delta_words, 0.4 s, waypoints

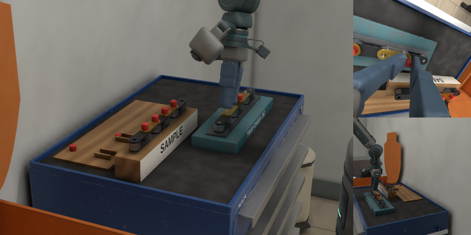R 122 469 1243, -10 96 -26, -37 -28 -89, 14. Base. Camera 558, 0 38 93, 100 -1 0

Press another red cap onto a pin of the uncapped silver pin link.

R down 2 ccw 1 close 14
